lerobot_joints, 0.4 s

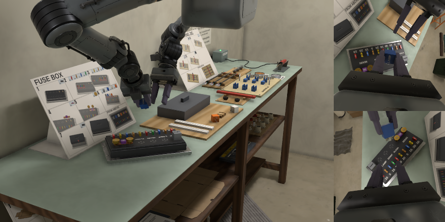R joints 53 60 -106 129 -24 -18 -134, 233 -81 166, 0 64 -77, 100 -6 -5, 36. L joints 68 46 -117 129 -21 -23 -109, 249 20 189, 1 -64 -77, -96 -22 17, 27. Torso joints 630. Base. Camera -314 1338 649, 32 -89 -33, -94 -34 1
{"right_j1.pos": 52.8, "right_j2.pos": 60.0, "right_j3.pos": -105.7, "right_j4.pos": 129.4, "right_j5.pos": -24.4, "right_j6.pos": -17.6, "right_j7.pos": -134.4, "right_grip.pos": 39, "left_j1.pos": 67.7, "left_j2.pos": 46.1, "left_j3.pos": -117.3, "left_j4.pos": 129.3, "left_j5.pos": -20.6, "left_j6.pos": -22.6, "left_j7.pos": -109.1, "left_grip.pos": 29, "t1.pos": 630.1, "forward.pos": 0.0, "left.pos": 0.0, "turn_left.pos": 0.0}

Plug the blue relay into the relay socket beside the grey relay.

{"right_j1.pos": 49.1, "right_j2.pos": 74.2, "right_j3.pos": -109.0, "right_j4.pos": 132.9, "right_j5.pos": -24.8, "right_j6.pos": -20.4, "right_j7.pos": -137.2, "right_grip.pos": 39, "left_j1.pos": 66.1, "left_j2.pos": 36.3, "left_j3.pos": -114.6, "left_j4.pos": 128.3, "left_j5.pos": -34.6, "left_j6.pos": -33.8, "left_j7.pos": -65.7, "left_grip.pos": 0, "t1.pos": 630.0, "forward.pos": 0.0, "left.pos": 0.2, "turn_left.pos": 0.0}
